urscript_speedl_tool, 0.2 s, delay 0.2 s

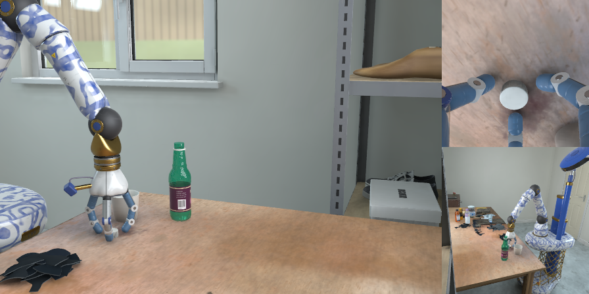R -259 409 1059, 0 100 0, -10 0 99, 52, tips 0 -34 146, 30 17 147, -30 17 147. Camera 1174, 0 20 98, 100 0 0

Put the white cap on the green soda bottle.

speedl(in_tool([0.000, 0.000, 0.000, 0.00, 0.00, 0.00]), a=5)
rq_move(187)
set_thumb([0.000, 0.019, 0.000])
set_index([-0.017, -0.007, 0.000])
set_middle([0.017, -0.014, 0.000])
